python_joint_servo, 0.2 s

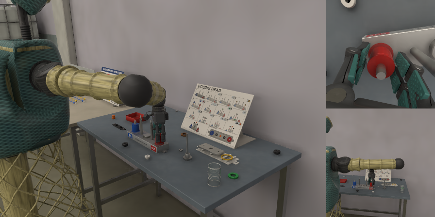R joints 115 84 47 130 -99 -75 -106, 500 -427 74, -1 0 -100, 47 88 0, 49. Torso joints 728. Base. Camera -377 -1515 668, 61 73 -30, 76 -65 -4
arm.servo_j([2.008, 1.459, 0.823, 2.263, -1.730, -1.304, -1.846])
arm.gripper.move(0.049)
torso.move(0.728)
base.move(0.000, 0.000, 0.000)

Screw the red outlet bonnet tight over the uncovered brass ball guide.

arm.servo_j([2.008, 1.462, 0.823, 2.263, -1.731, -1.304, -1.848])
arm.gripper.move(0.033)
